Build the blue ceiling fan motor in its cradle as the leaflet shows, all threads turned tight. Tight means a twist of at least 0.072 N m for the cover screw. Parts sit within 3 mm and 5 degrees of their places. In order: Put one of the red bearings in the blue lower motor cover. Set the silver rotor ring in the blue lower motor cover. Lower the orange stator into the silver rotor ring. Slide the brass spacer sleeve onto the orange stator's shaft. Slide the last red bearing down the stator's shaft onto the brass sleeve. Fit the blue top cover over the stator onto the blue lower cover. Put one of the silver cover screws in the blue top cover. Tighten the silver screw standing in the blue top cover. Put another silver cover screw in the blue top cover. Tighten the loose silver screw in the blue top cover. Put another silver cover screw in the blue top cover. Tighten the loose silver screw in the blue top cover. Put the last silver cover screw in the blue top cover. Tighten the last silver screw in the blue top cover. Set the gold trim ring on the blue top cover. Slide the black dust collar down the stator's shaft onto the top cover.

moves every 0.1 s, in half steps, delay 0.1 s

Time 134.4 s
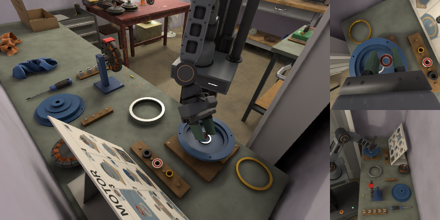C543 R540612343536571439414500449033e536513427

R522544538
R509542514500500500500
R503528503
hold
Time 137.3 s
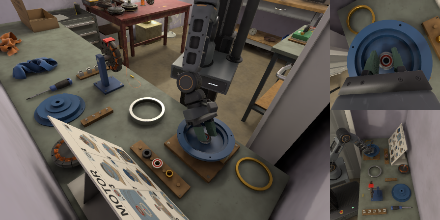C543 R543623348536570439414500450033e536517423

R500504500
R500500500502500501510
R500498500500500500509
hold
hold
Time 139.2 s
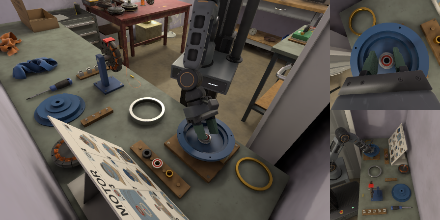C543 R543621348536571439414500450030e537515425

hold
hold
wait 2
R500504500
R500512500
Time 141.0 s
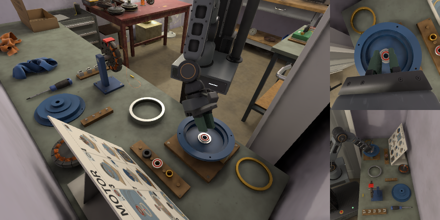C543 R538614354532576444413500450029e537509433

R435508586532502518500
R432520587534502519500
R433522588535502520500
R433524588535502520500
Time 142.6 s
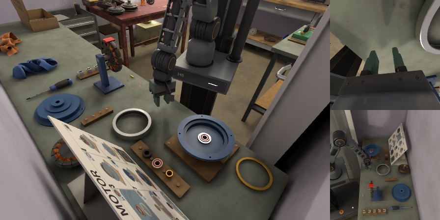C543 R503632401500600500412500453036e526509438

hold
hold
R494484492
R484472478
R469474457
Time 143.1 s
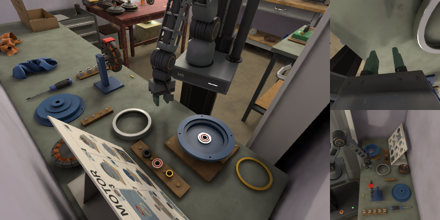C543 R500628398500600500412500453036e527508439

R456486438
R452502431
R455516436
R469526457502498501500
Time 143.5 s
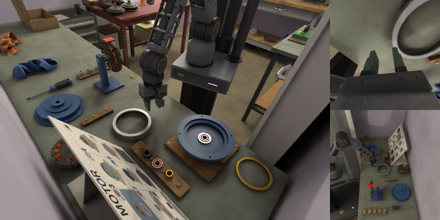C543 R491629384500600500412500453036e522514432

R483528477
R494516492500500500500
hold
hold
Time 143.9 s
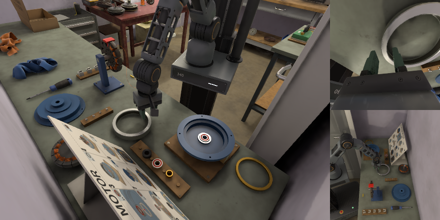C543 R489632382500600501412500453036e520518429

R502500501
hold
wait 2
R501510496
R502520494497500500500
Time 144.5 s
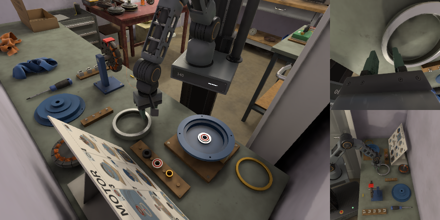C543 R489632382500600501412500453036e519518428

R501524496
R500518500
R500512500
hold
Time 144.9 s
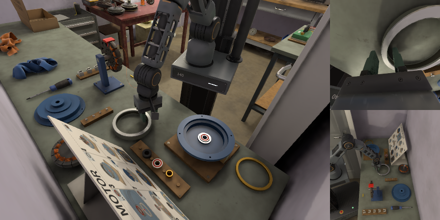C543 R490637382500600500412500453036e518520427

hold
R500498500500500500464
hold
hold
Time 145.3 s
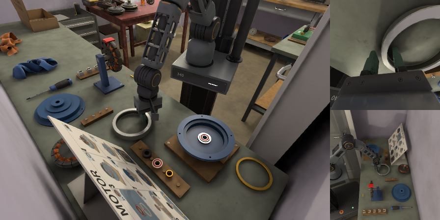C543 R490637382500600500412500453031e518520427

hold
hold
hold
hold
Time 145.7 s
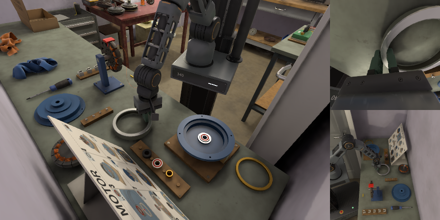C543 R490637382500600500412500453015e518520427

hold
R500476500
R503448500
R511418494
R528402490
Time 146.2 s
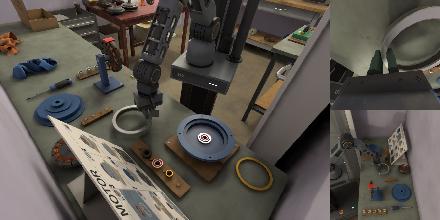C543 R491628382501600500412501453015e521516431

R551408481
R572426473
R587448468
R596464467
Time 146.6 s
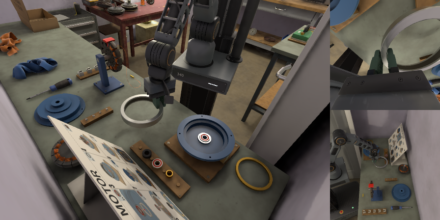C543 R508612376501600500412501453015e532508436

R600478465
R601484464
R601488464
R601488464
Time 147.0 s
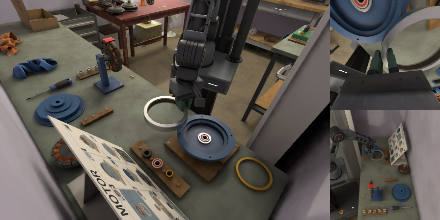C543 R530609368501600501412501453015e541507435

R601490464
R601496464
R594504466
R583512469
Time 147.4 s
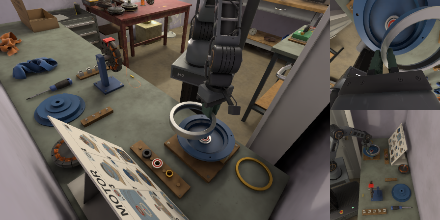C543 R551609361501600501412501453015e549509431

R557524478
R531530490497502503500
R508520497
hold
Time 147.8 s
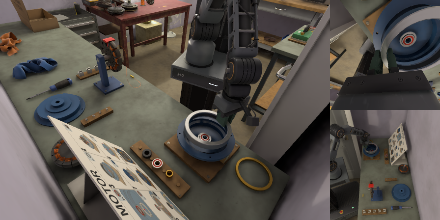C543 R557615359501600500411501454015e552513426

hold
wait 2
R500496500
R500496500499500504500
hold
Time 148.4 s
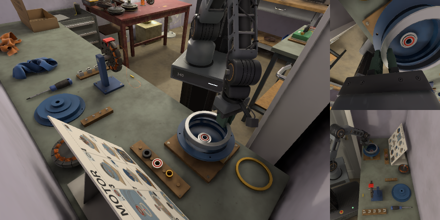C543 R557615359500600500411500454015e552513426

hold
R500496500497500503500
hold
hold
R498506499
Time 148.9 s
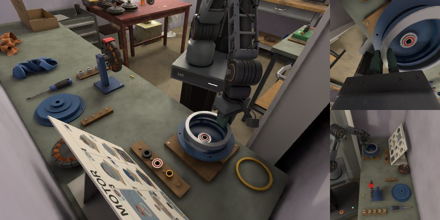C543 R557615359500600500411500454015e552513426

R498518499
R498522499
R498516499
R497512500
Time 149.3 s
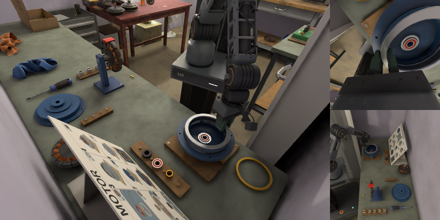C543 R557620359500600500411500454015e552515423

R500512500
R500506500
hold
hold
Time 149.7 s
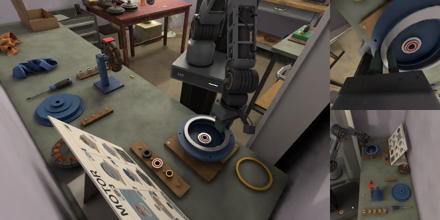C543 R557622359499600500411499454015e553515422

hold
R498498499500500497519
hold
hold
hold
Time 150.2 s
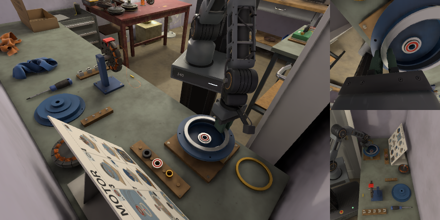C543 R557622359500600500411500454015e552516422

hold
hold
hold
hold
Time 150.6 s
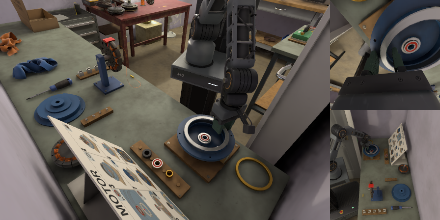C543 R556621358500600499411500454034e552515422

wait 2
R497476500
R490452499498500499540
R461442493494504498540
R430450486490508494540
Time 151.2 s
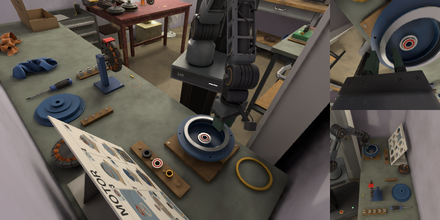C543 R555615358501600498411500454034e550512427

R408460480485510492540
R401470479483512493540
R401478479481512491540
R398482480480512493532
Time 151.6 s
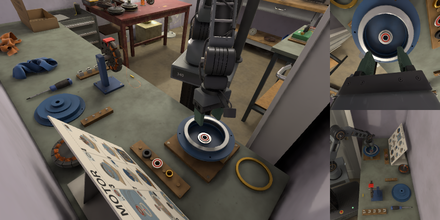C543 R532606353507599485407501462071e541510431

R397484478481512494500
R397484478481512494500
R397484478481512494500
R397482478480512496500
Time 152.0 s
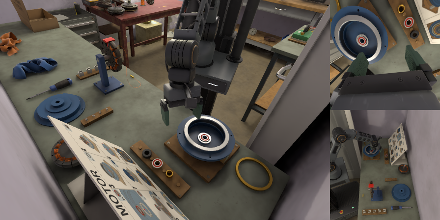C543 R513603349509596472405501470094e532511431

R397482478480512496500
R397482478480512496500
R397482478481512497500
R397482478481512497500
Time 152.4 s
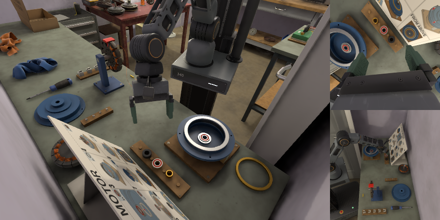C543 R488599344509589456402500479094e522515430

R397484478480512496500
R397482478479512497500
R395482480480512498500
R397482478480512498500
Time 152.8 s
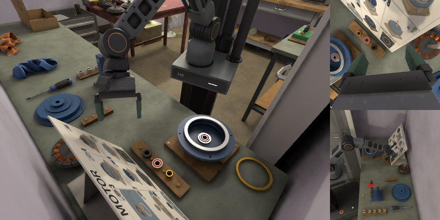C543 R468596340508583444401500487094e512523429

R397486478480512498500
R395494480479512500500
R402512481482512500500
R412530481482510500500
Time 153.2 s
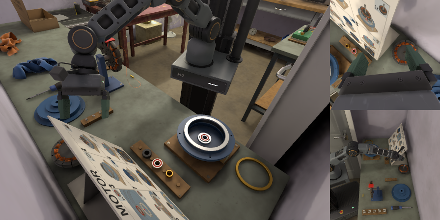C543 R443594336503573432400500496094e500536427

R432552486486508501500
R453570490492506501500
R477580493494504500500
R491582498
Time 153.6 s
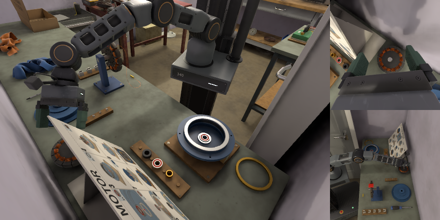C543 R432608333500568426400500500094e493551425

R499568502
R500552500
R501528498
hold
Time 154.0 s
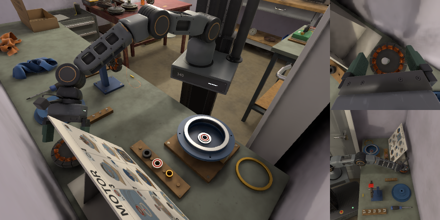C543 R432619333499567426400500501094e492557424

hold
hold
hold
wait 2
R499512502500500500460
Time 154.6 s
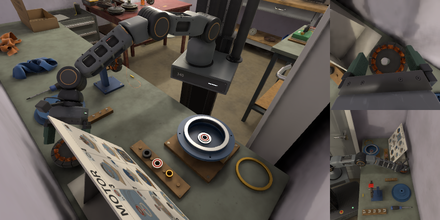C543 R432619333499567426400500501094e492557424

R497520503500500500460
R497516503500500500460
R499504502500500500460
R500500500500500500460
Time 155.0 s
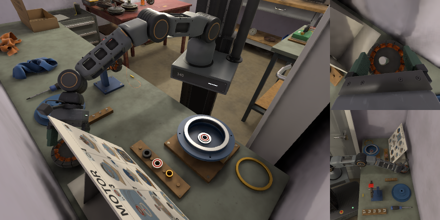C543 R432622334499567426400500501070e492559424

R500500500500500500460
R500500500500500500460
R500498500500500500460
R500500500500500500460
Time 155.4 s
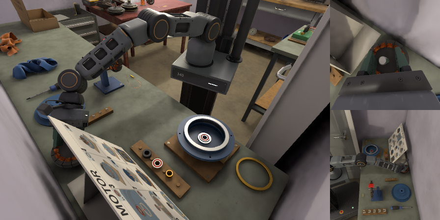C543 R432622334499567426400500501034e491559424

R500500500500500500462
hold
hold
hold
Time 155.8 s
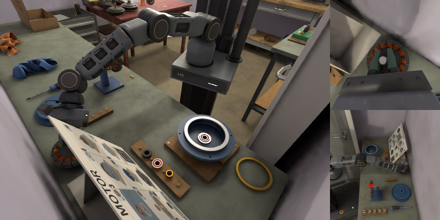C543 R432622334499567426400500501014e492559424

hold
hold
R500472500
R500444500
R501402498
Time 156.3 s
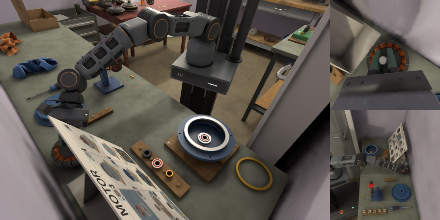C543 R432618333500568426400500501015e492556424

R503376503
R506370502
R509376502
R516378503497498500500
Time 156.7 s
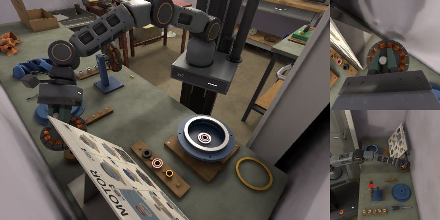C543 R433594334500568426400500501015e495544426

R521378503
R530380505499496502500
R540386506499496502500
R554394508497496500500
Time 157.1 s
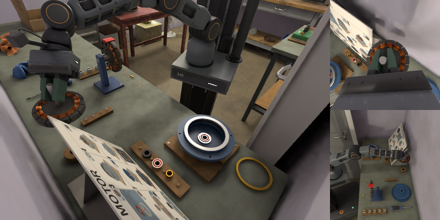C543 R439571335501568426400500499015e501533429

R570404511497494500500
R586426514499492502500
R599444515500490500500
R609462516500490500500
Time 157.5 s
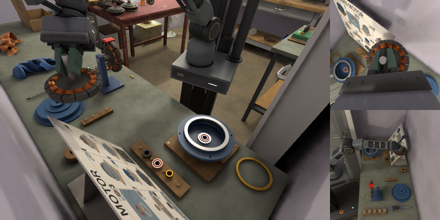C543 R456556337505567426400500493015e512517435

R613472517500490500500
R612480518500490500500
R612480518498490499500
R612480518497488500500
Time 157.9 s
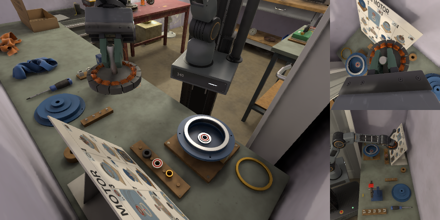C543 R484552340511567427401501485015e526506444

R613478517500488500500
R610478517500490500500
R610480517500490500500
R612480518500490500500
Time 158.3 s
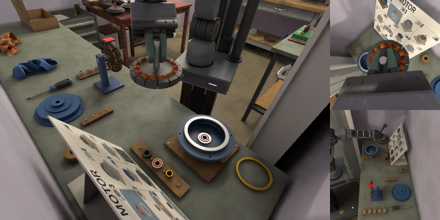C543 R508549343517567428403500478015e537500452

R610484517500490500500
R607502517500490500500
R600526516500490500500
R583552515498492499500
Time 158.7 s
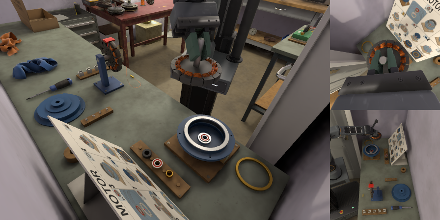C543 R530553346521567429404500471015e545498460

R564570511498492499500
R545580510
R532582506502496501500
R523584507
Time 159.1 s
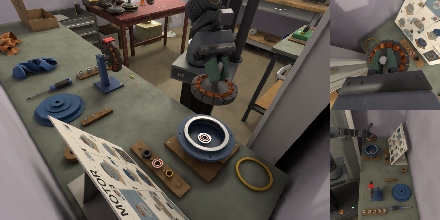C543 R539569348524567430405500468015e545498457

R514582505
R509584505
R507586504500498500500
R505588504
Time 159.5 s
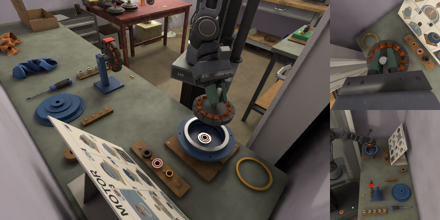C543 R542591348524567430406500467015e544501448

R502584504
R499570504
R499550504
R500522503
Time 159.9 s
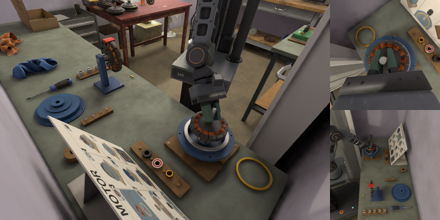C543 R543605348524567430406500467015e542506437

R499504504
hold
hold
hold
hold
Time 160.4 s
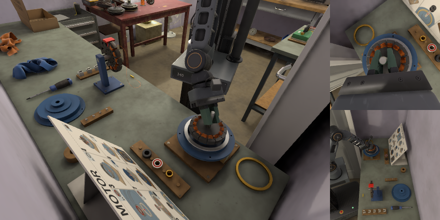C543 R542606348524567430406500467015e541506436

hold
R500502500498500499500
R498510499
R499514502
R500512503
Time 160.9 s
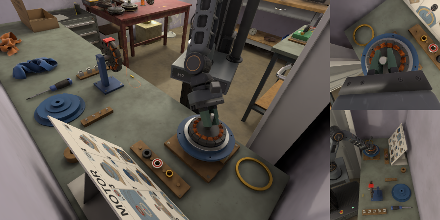C543 R542608348525567430406500467015e541508434

R500514503
R499512502
hold
R500498503
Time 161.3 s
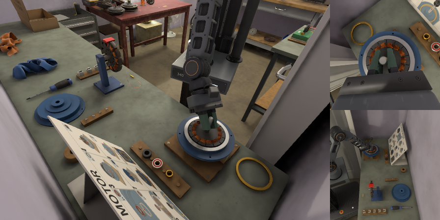C543 R542612348525567430406500467015e540509432

R500494503
hold
R499494502498500499500
hold
R500494503
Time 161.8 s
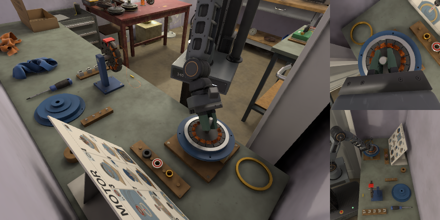C543 R542612348525567430406501467015e540509431

R502500501
R500506503
R499506502
hold
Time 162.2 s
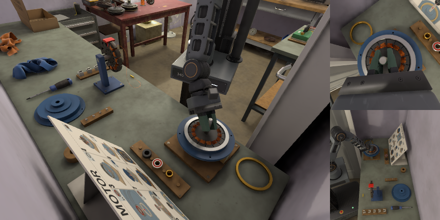C543 R542613348525566430406500467015e540510430

hold
R500498500
R500500500500500500529
R500498500
hold
R500498500498500499500
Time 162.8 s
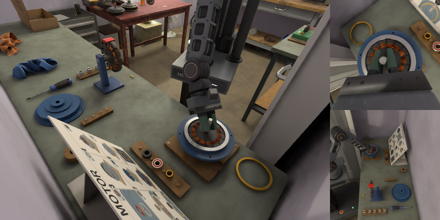C543 R542613348525567430406500467015e540510431

hold
hold
hold
hold
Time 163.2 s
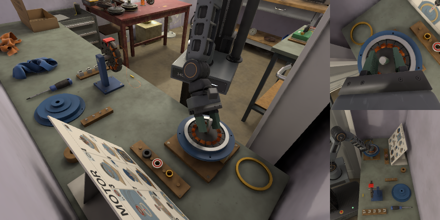C543 R542613348525566429406501467044e540510431

hold
hold
R500476500
R500448500499500502500
R495422496
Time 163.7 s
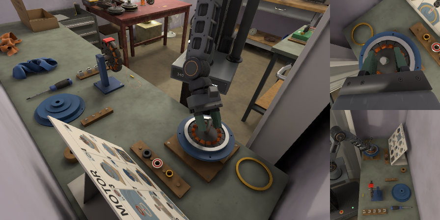C543 R542608348525566429406500467044e541508434

R486416485500498500491
R462446461500496500500
R438488440498494499500
R426520427498492499500
